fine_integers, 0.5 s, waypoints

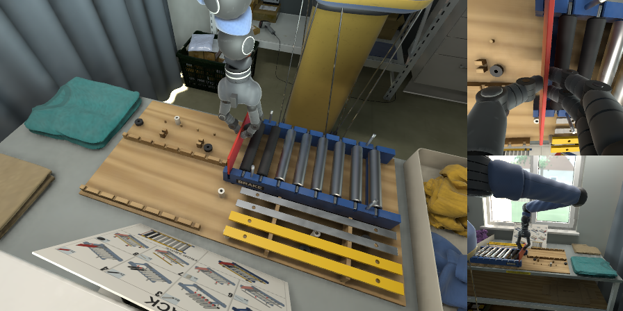R 637 -317 134, 1 8 -100, 7 99 8, 0, tips 0 -12 176, 15 10 178, -15 10 178. Base. Camera 1105 -225 653, -57 -14 -81, -24 97 0
63730,-31703,13352,1153,31318,1225,0,0,-1227,17611,1517,1020,17814,-1517,1005,17805,0,0,0

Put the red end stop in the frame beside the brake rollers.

63663,-31731,10844,1159,31310,1227,0,0,821,16510,1517,-666,17082,-1517,-611,17005,-2,-2,-4
